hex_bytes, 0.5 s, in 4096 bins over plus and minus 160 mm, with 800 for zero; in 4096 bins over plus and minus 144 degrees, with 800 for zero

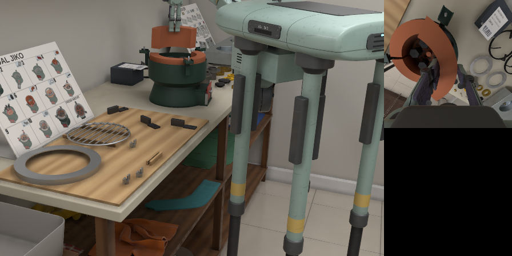R -69 316 2038, -4 100 5, -32 -6 95, 39. Base. Camera 606, 1 35 94, 100 -3 0

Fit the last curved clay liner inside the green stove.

7B88758048017FF804C6B800800800
